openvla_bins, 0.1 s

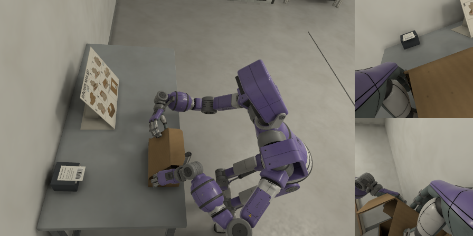R -75 81 1391, 36 93 -11, -60 14 -79, 42, tips 14 18 124, 21 76 126, 4 76 125, -12 73 122. L -64 293 1285, -12 41 90, 98 -7 17, 47, tips 16 -23 123, 22 -85 125, 4 -85 125, -13 -88 122. Base. Camera 2054, 11 -63 -77

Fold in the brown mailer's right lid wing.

130 130 132 125 114 125 108 128 128 128 128 128 128 128 128 128 128 128 128 128 128 128 128 128 128 161 128 128 128 128 128 128 128 127 128 128 128 128 128 128 128
